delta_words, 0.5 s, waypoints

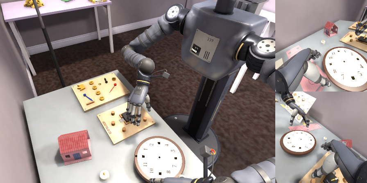R 34 626 521, 16 95 -25, -53 -13 -84, 94, tips 15 -8 124, 21 102 126, 4 101 125, -13 102 122, -28 101 104. L 112 656 254, -6 88 47, 99 0 12, 94, tips 15 8 124, 21 -102 125, 4 -101 125, -12 -102 122, -28 -101 104. Base. Camera 726, 1 68 74, 100 -1 0

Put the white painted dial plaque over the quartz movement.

R right 40 down 22 near 42 tipnear 5 cw 38 tipright 10 close 1t500500500i500500500m500500500r500500500l500500500 L right 0 close 1t500500500i500501500m500500500r500499500l500500500 B500500500
